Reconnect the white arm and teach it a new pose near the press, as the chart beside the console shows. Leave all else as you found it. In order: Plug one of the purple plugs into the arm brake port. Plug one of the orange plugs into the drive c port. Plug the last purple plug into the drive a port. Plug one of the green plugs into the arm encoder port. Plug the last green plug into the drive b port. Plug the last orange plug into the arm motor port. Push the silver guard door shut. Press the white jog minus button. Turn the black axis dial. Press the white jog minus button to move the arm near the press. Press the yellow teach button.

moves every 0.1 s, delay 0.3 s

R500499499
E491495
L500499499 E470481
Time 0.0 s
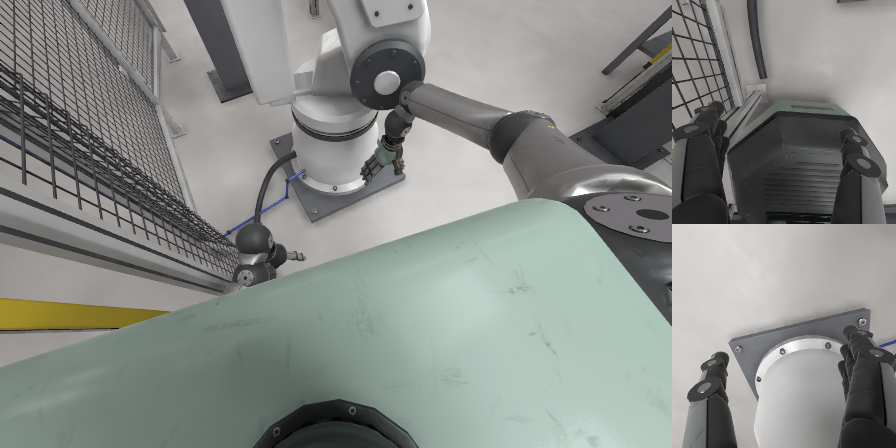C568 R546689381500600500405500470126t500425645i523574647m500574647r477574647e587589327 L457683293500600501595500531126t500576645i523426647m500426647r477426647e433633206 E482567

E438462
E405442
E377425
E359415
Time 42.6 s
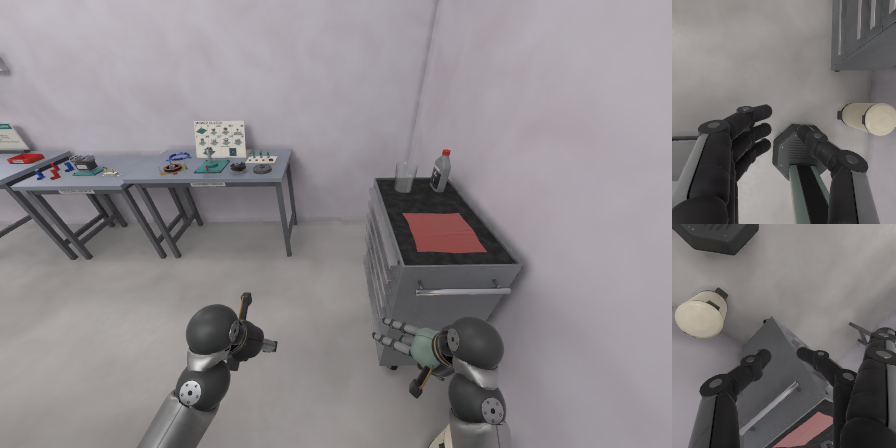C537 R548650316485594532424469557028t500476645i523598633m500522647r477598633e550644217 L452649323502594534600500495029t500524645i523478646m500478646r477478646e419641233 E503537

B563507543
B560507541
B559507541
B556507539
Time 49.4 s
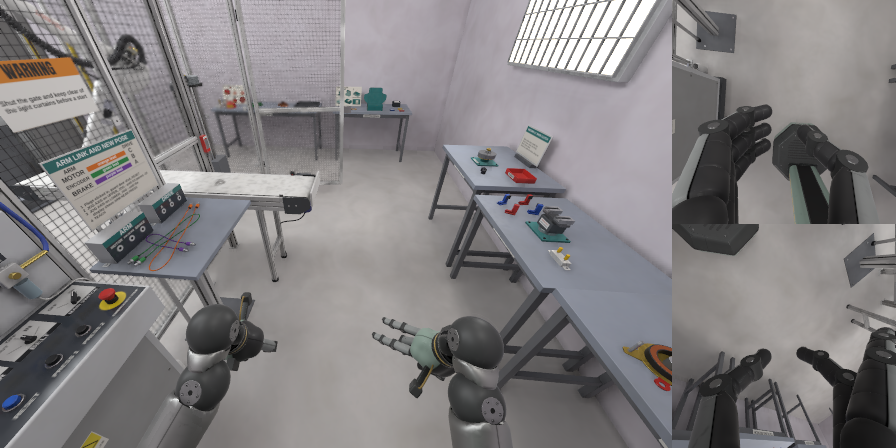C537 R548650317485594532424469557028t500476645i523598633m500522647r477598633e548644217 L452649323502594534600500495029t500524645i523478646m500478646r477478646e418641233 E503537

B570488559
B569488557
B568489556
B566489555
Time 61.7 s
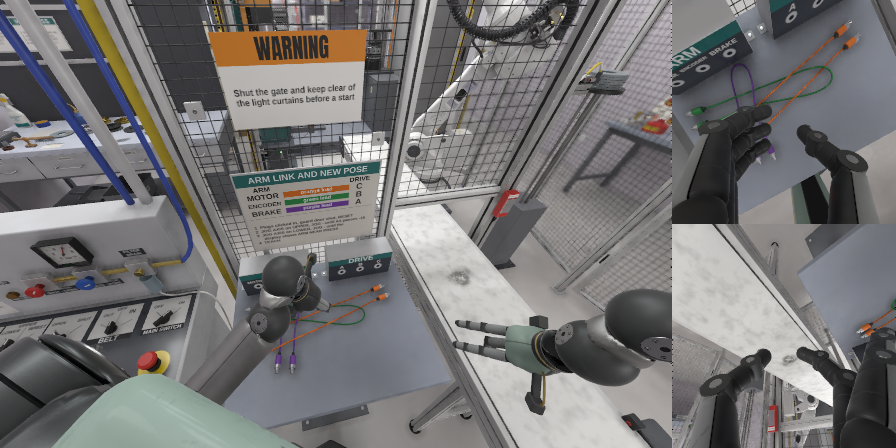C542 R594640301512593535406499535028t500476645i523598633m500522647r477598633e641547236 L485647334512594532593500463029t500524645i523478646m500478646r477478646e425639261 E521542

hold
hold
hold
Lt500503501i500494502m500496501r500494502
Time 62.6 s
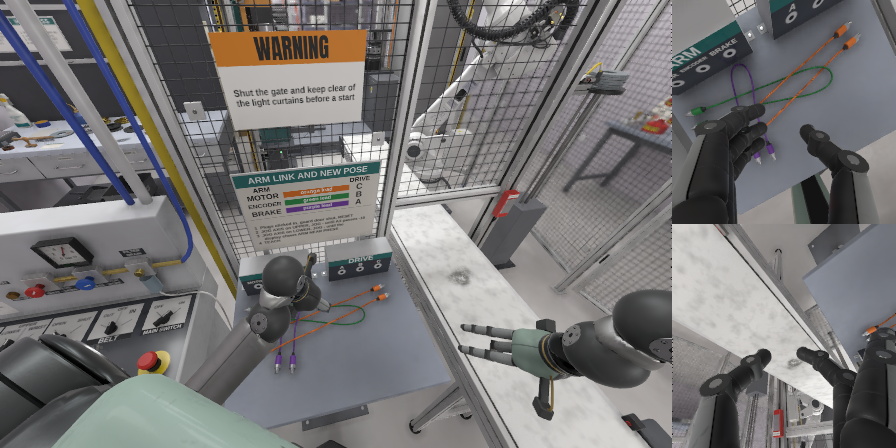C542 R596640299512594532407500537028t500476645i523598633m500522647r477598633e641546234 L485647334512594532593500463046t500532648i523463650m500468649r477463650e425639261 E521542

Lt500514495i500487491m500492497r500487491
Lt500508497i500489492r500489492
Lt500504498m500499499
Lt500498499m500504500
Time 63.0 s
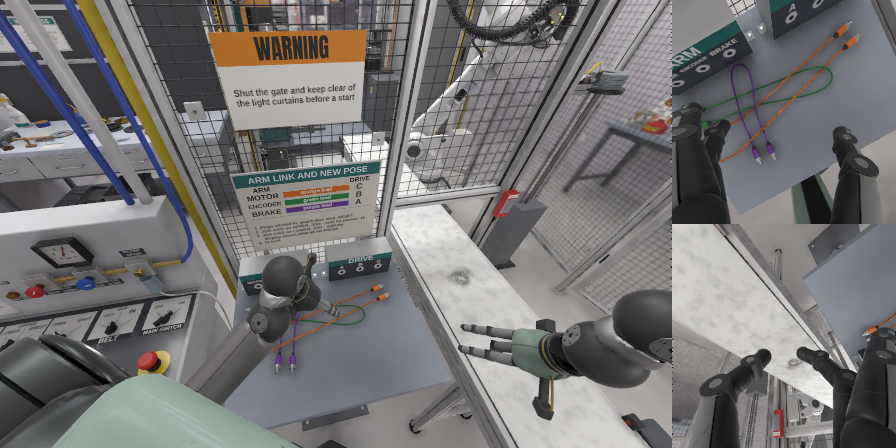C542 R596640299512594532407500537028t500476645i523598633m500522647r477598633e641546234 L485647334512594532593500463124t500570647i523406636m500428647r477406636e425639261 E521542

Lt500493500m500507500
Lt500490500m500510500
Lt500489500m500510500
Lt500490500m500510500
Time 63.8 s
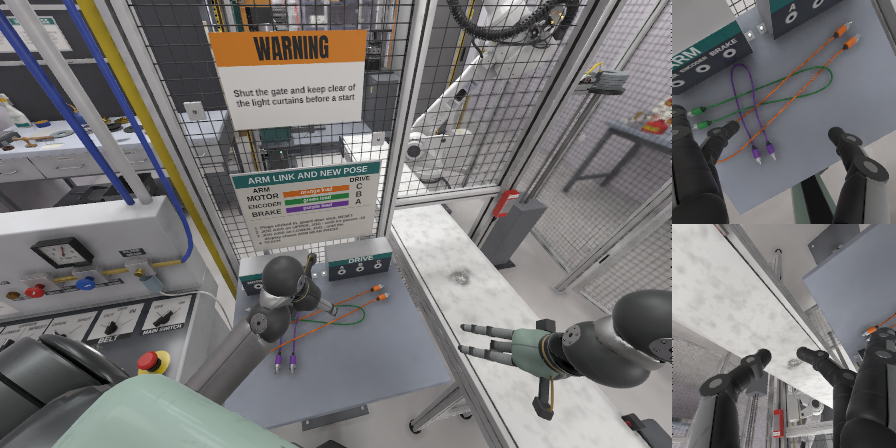C542 R596640299512594532407500537028t500476645i523598633m500522647r477598633e641546234 L485647334512594532593500463101t500561645i523398629m500442647r477398629e425639261 E521542

Lt500493499m500511500
Lt500492499m500511500
Lt500491500m500511500
Lt500491500m500512500
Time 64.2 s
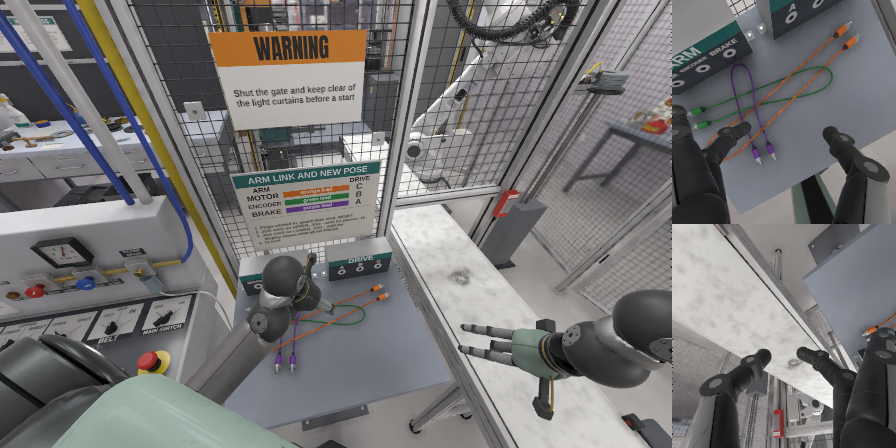C542 R596640299512594532407500537028t500476645i523598633m500522647r477598633e641546234 L485647334512594532593500463081t500555646i523398629m500456647r477398629e425639261 E521542

Lt500491500m500512500
Lt500491500m500511500
Lt500491500m500505500
Lt500490500m500504500
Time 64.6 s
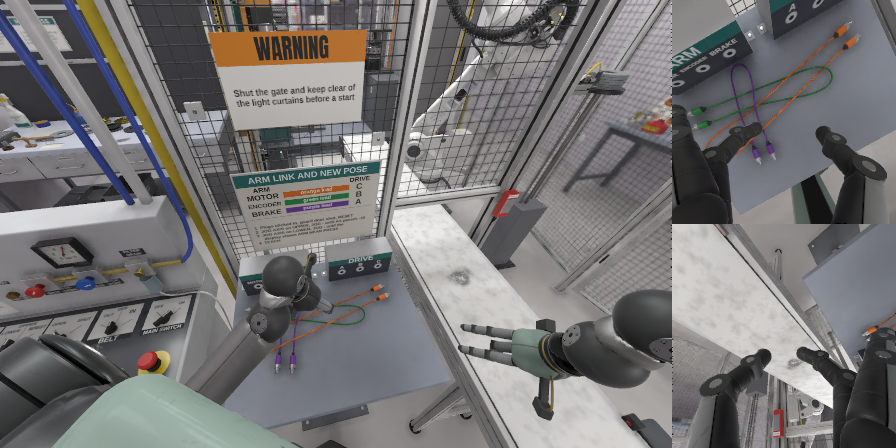C542 R596640299512594532407500537028t500476645i523598633m500522647r477598633e641546234 L485647334512594532593500463059t500546645i523398629m500469647r477398629e425639261 E521542

Lt500489500
Lt500488500
Lt500496499i500501500m500506498r500501500
Lt500488497i500504503m500519493r500504503
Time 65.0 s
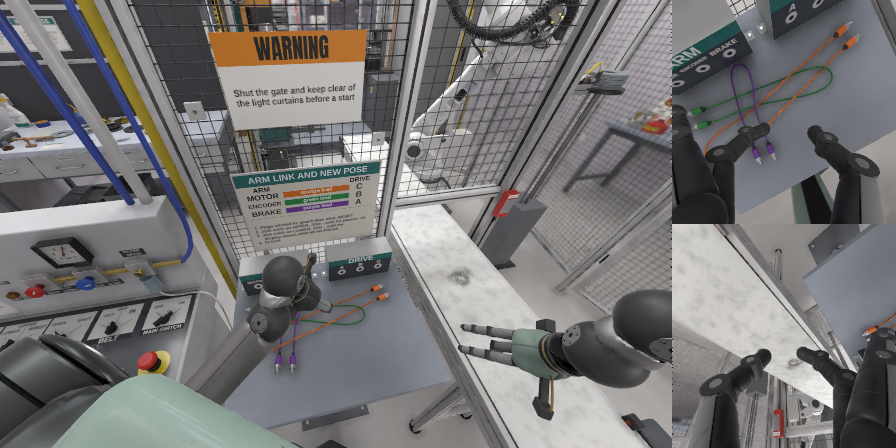C542 R596640299512594532407500537028t500476645i523598633m500522647r477598633e641546234 L485647334512594532593500463041t500535645i523398629m500477647r477398629e425639261 E521542

Lt500497500i500499499m500499500r500499499
Lt500497500i500498499m500499501r500498499
Lt500500501m500489503
hold
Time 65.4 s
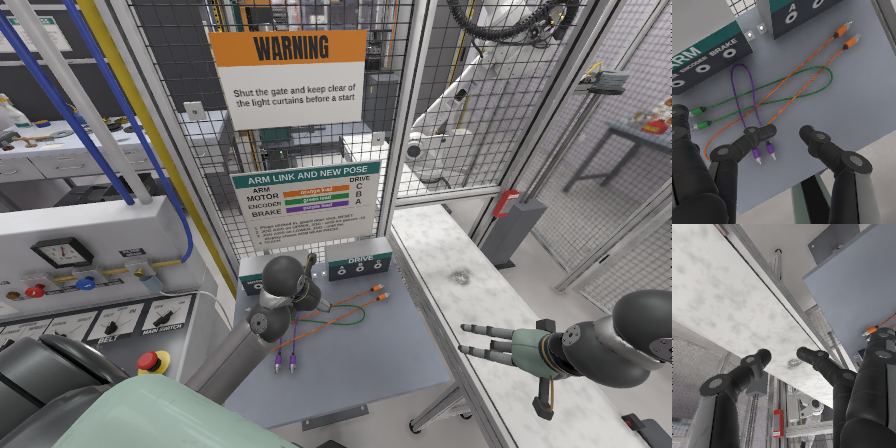C542 R596640299512594532407500537028t500476645i523598633m500522647r477598633e641546234 L485647334512594532593500463020t500525644i523400631m500488643r477400631e425639261 E521542

hold
hold
L499499500
L501499502502503501500
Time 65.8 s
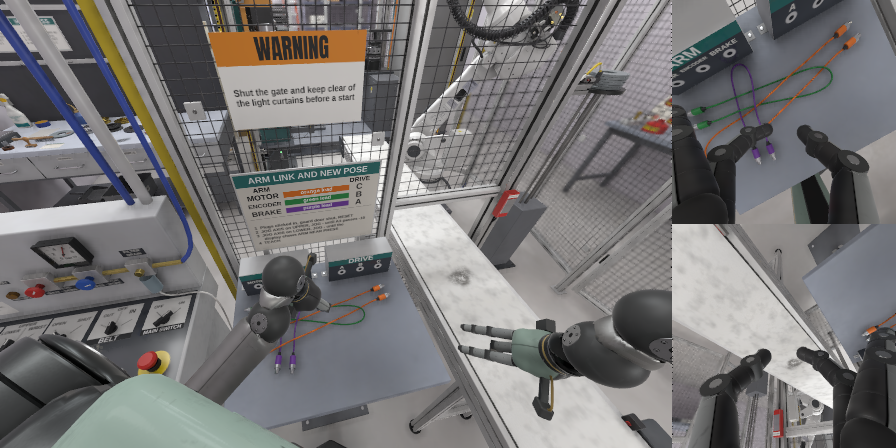C542 R596640299512594532407500537028t500476645i523598633m500522647r477598633e641546234 L485647334512594532593500463028t500524645i523397629m500479646r477397629e425639261 E521542

L503498506504506502500
L505497511507510504500
L508496515510515506500
L511495518512519507500e495496515
L515493521514522509500
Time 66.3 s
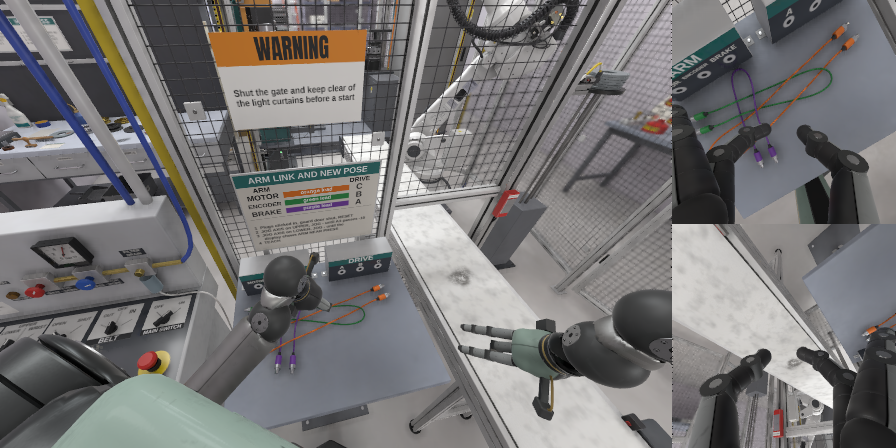C542 R596640299512594532407500537028t500476645i523598633m500522647r477598633e641546234 L486647336512593534591503459029t500524645i523397629m500478646r477397629e424639262 E521542

L519492524517527511500
L522491525519531513500
L526490525522534515500e489491524
L530490523523537518500e486487528
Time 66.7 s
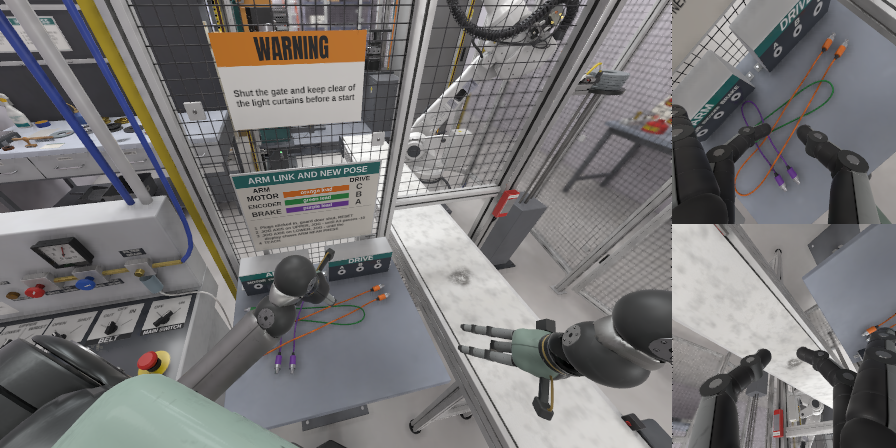C542 R596640299513594532407500537028t500476645i523598633m500522647r477598633e641546234 L491644344513588546576522438029t500524645i523397629m500478646r477397629e422637269 E521542

L533492521525540521500e488486527
L536494516526542522500e489486525
L536499511526545524500e488485524
L535503506528548527500e487482523
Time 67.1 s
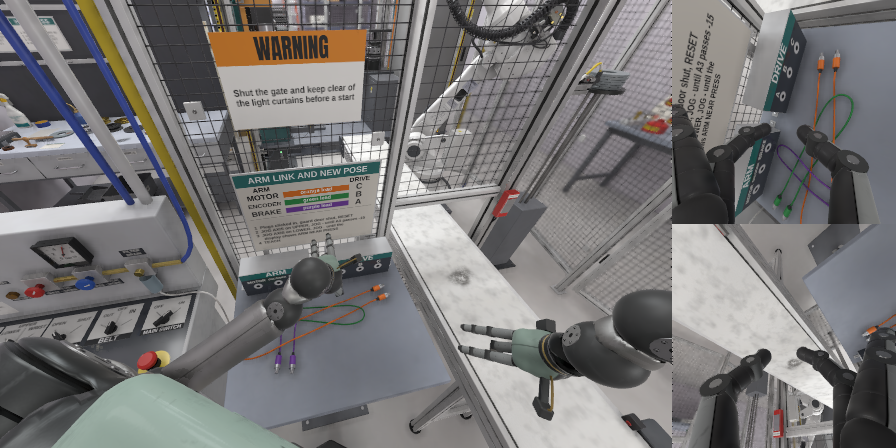C542 R596640299512594532407500537028t500476645i523598633m500522647r477598633e641546234 L503640356521574564529557424029t500524645i523397629m500478646r477397629e417633280 E521542

L532510499528549528500e485479524
L527518493527548528500
L520524488526548528500
L514529482525550528500e486472525
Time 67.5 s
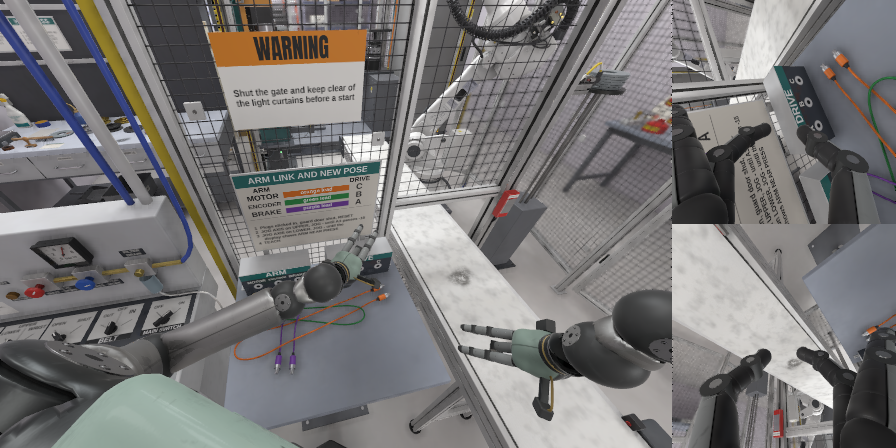C542 R596640299513594532407500537028t500476645i523598633m500522647r477598633e641546234 L519639362540559570459580456029t500524645i523397629m500477646r477397629e411625292 E521542

L509531475523550526500e489472525
L506533468522551525500e494473525
L503532462521550523500e501476524
L499531459520550522500e505478524
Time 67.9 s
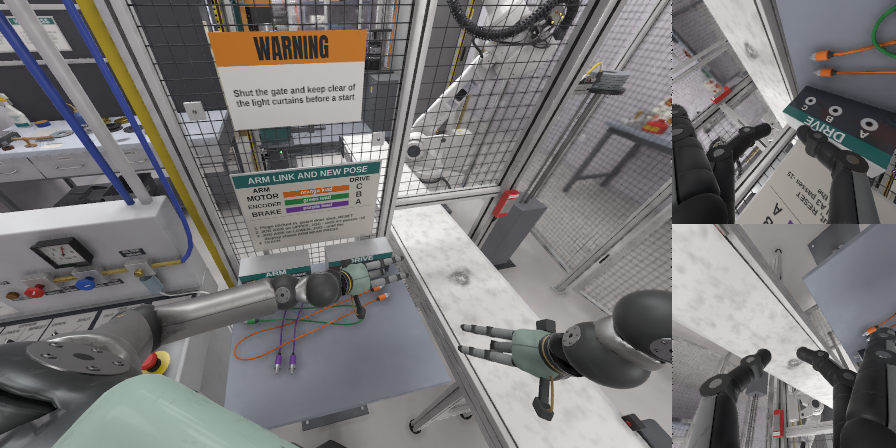C542 R596640298513594532407500537028t500476645i523598633m500522647r477598633e641546234 L529649357562556555423556531029t500524645i523397629m500477646r477397629e406615302 E521542

L492531459519550520500e507478524
L482531464517548518500e506477523
L472530467515547516500e506476521
L464527471512546514500e505475519
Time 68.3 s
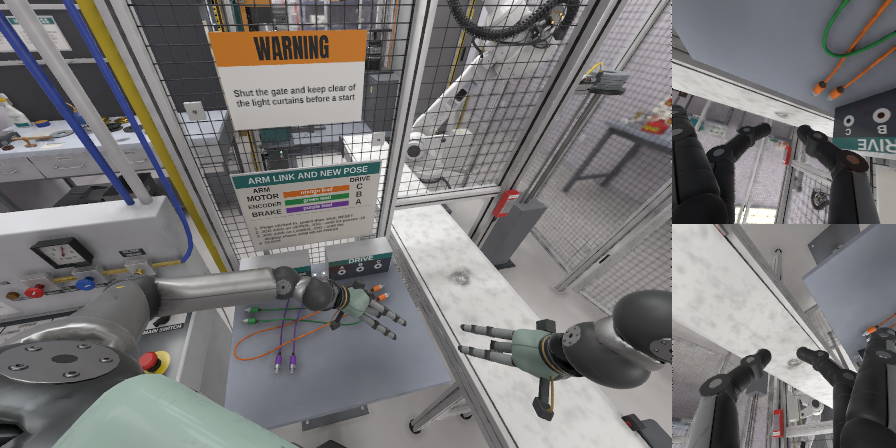C542 R596640298513594532407500537028t500476645i523598633m500522647r477598633e641546234 L531663341570567525458510590029t500524645i523397629m500477646r477397629e405604312 E521542

L457524476510544513500e505475517
L452520481508541512500e504476515
L450515485505538510500e504478513
L447512487502536509500e504478512
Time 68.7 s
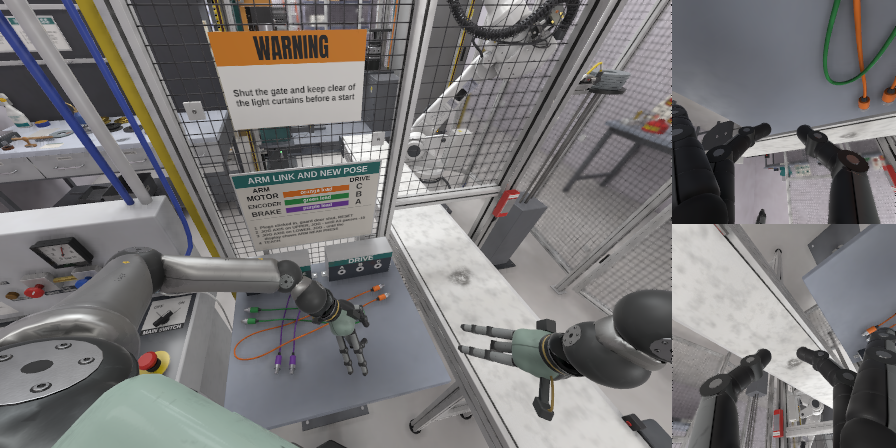C542 R596640298513594532407500537028t500476645i523598633m500522647r477598633e641546234 L520677327559581496527485595029t500524645i523397629m500477646r477397629e406594320 E521542

L448507491500532508500e504479511
L449503493499529507500e503480509
L451500495498525506500e502482507
L455497496497522505500e503482507
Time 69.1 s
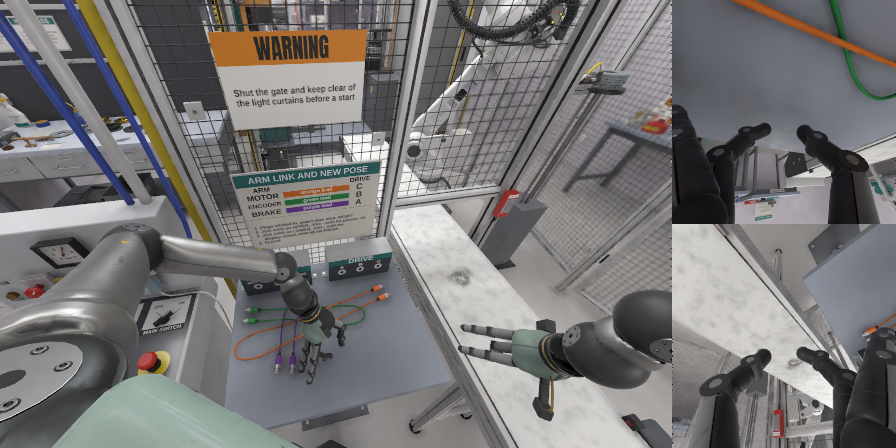C542 R596640298513594532407500537028t500476645i523598633m500522647r477598633e641546234 L498685320537589475577485563029t500524645i523397629m500477646r477397629e407584325 E521542

L460496496496519504500e503485506
L465495497496516504500e503487505
L470494498496513503500
L475494499496511502500
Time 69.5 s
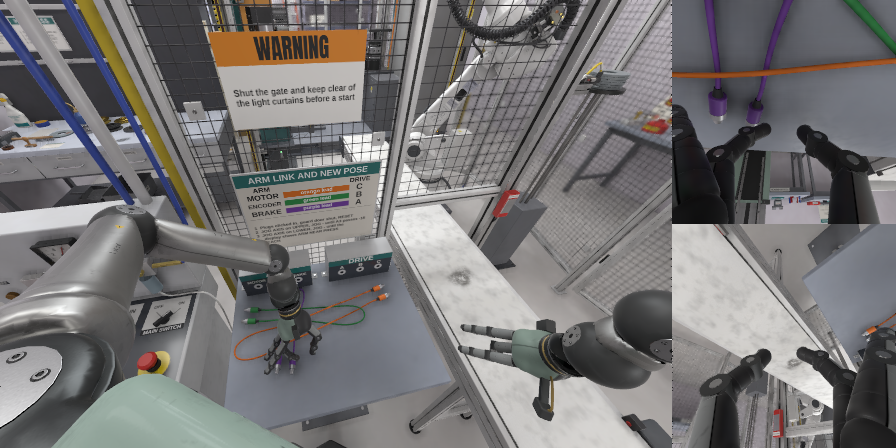C542 R596640298513594532407500537028t500476645i523598633m500522647r477598633e641546234 L477685317517591463595494529029t500524645i523397629m500477646r477397629e406576328 E521542

L481495498497508502500
L487496498498505501500e503494503
L492497499499503501500
hold
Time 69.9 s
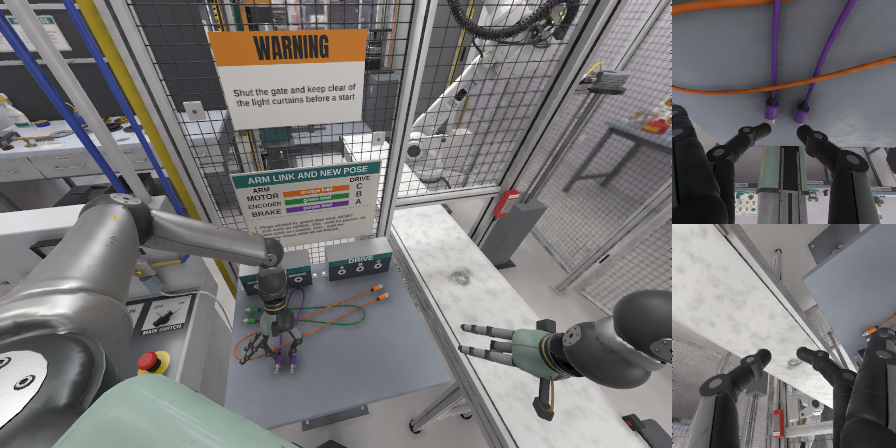C542 R596640298513594532407500537028t500476645i523598633m500522647r477598633e641546234 L463683316505589455600498509029t500524645i523397629m500477646r477397629e406571329 E521542

L499499499
hold
hold
hold
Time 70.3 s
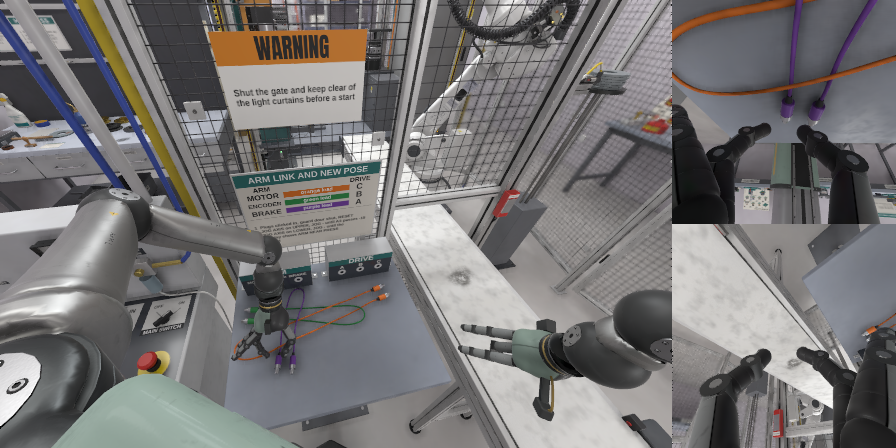C542 R596640298513594532407500537028t500476645i523598633m500522647r477598633e641546234 L459682316502588453600500504029t500524645i523397629m500477646r477397629e406569329 E521542

hold
hold
L501499498
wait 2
L500503500
L501507501499501499500
L502508501
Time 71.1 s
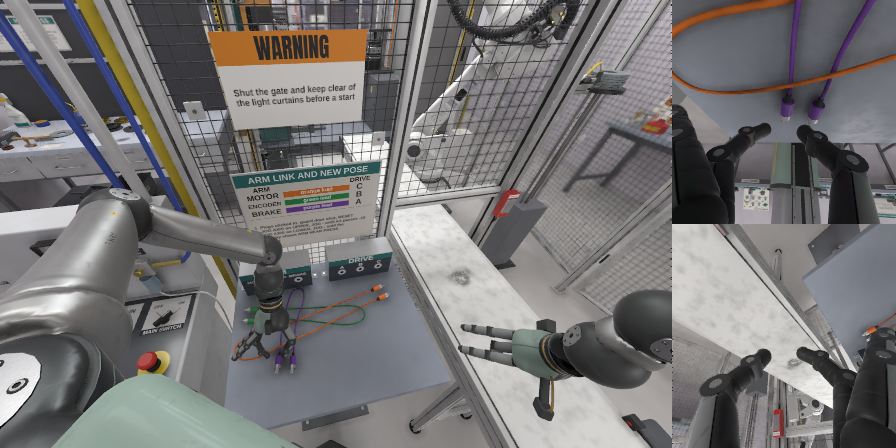C542 R596640298513594532407500537028t500476645i523598633m500522647r477598633e641546234 L460682316502588453600500504029t500524645i523397629m500477646r477397629e406569329 E521542

L502507501500501500500
L501504500
L500501499
hold
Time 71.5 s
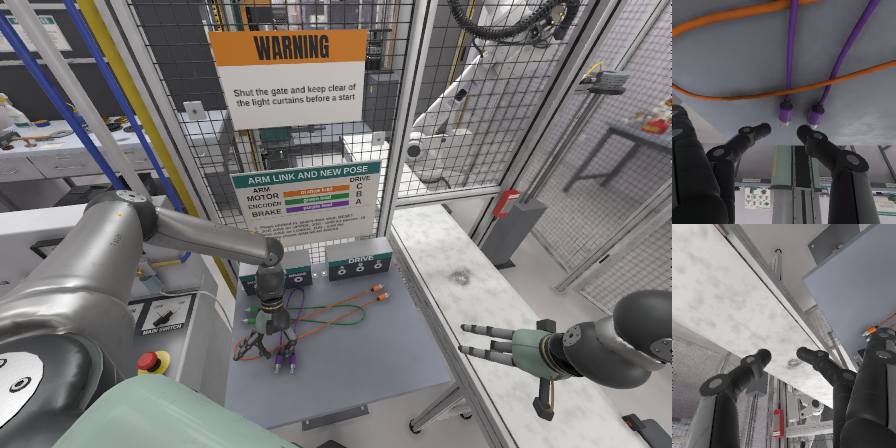C542 R596640298513594532407500537028t500476645i523598633m500522647r477598633e641546234 L460684317502588452600500503029t500524645i523397629m500477646r477397629e408571330 E521542

hold
L499501499
L499503499
L500504498
L500505498
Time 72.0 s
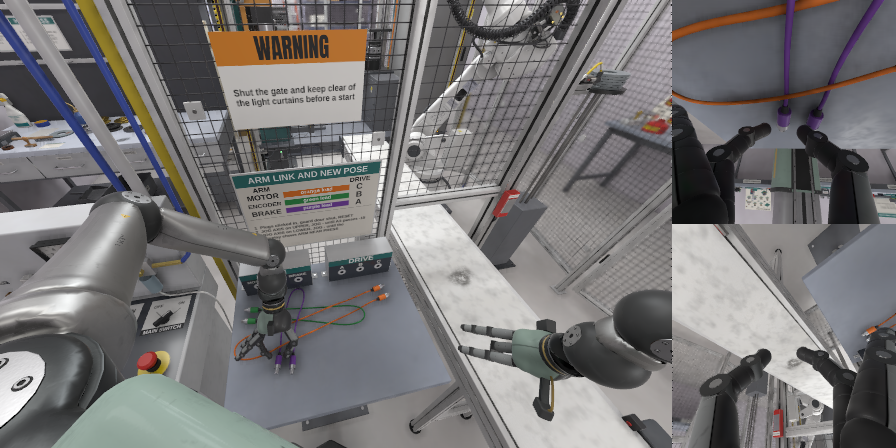C542 R596640298513594532407500537028t500476645i523598633m500522647r477598633e641546234 L460685317501588453600500503029t500524645i523397629m500477646r477397629e409571330 E521542

L499505499
L499505499501499500500
L500505499
L500505499
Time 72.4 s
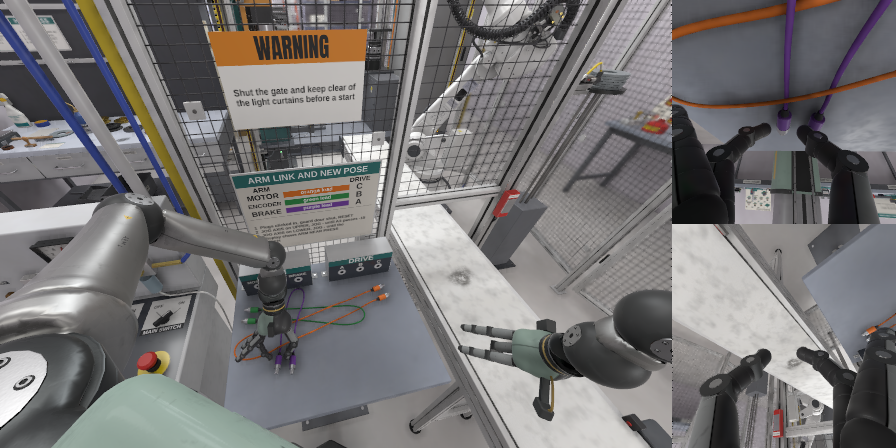C542 R596640298513594532407500537028t500476645i523598633m500522647r477598633e641546234 L460687317501588453600500502029t500524645i523397629m500477646r477397629e409573330 E521542

L500505499
L499505499
L500505499
L500499499
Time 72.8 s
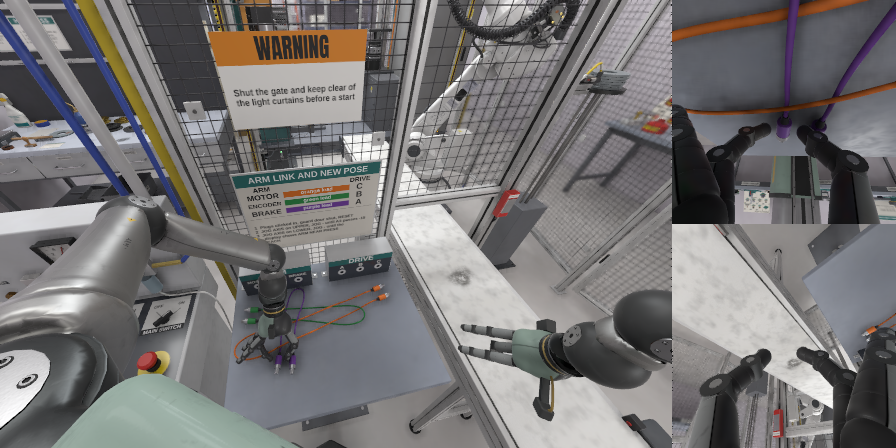C542 R596640298513594532407500537028t500476645i523598633m500522647r477598633e641546234 L460690317502588453600500503029t500524645i523397629m500477646r477397629e410574330 E521542

hold
hold
hold
hold
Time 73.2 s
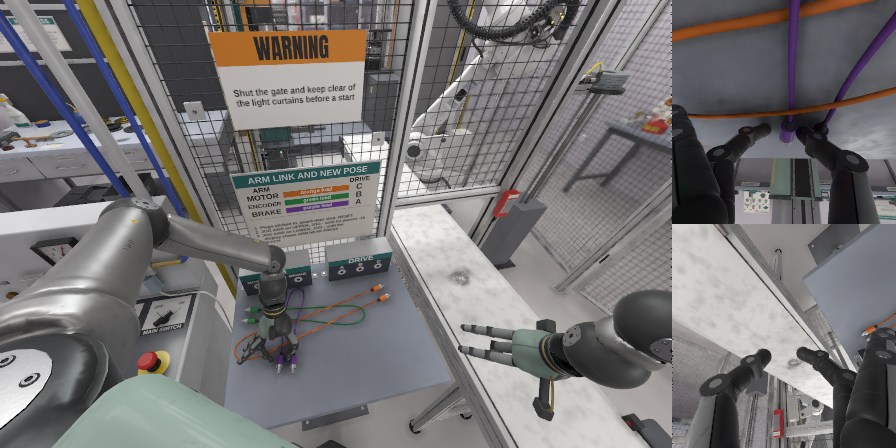C542 R596640298512594532407500537028t500476645i523598633m500522647r477598633e641546234 L460691317502588453600500503028t500523644i523397629m500477646r477397629e410575331 E521542

hold
L499501499
Lt500499500m500501500
Lt500496500m500504500
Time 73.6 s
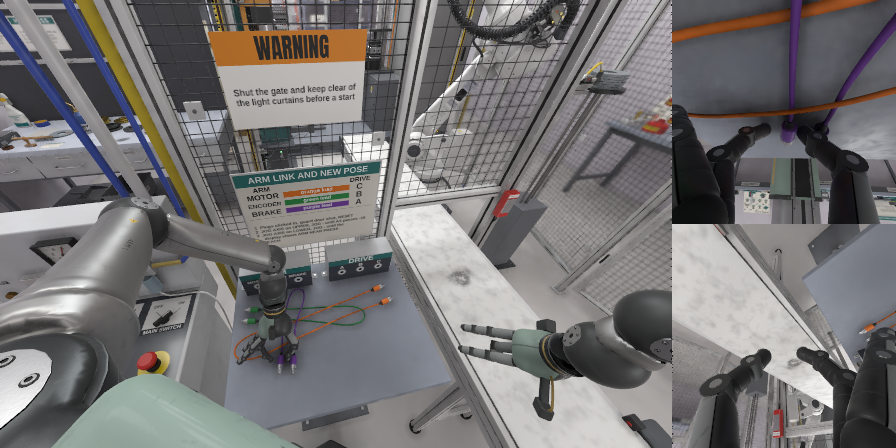C542 R596640298513594532407500537028t500476645i523598633m500522647r477598633e641546234 L460691317502588453600500503029t500524645i523397629m500477646r477397629e410574330 E521542

hold
L499501499t500496500m500504500
Lt500495500m500504500
Lm500504500
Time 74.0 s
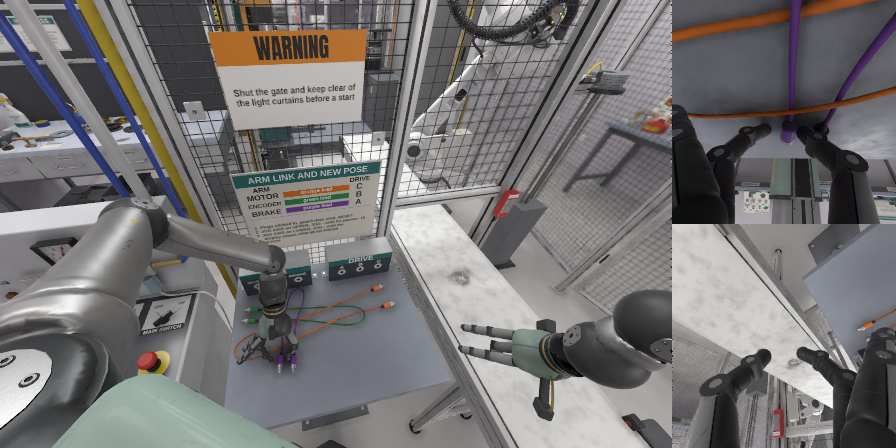C542 R596640298513594532407500537028t500476645i523598633m500522647r477598633e641546234 L460691317502588453600500503027t500523645i523397629m500478646r477397629e410575331 E521542

Lt500495500m500504500
Lt500495500m500504500
L498502499t500495500m500504500
Lt500499500m500501500
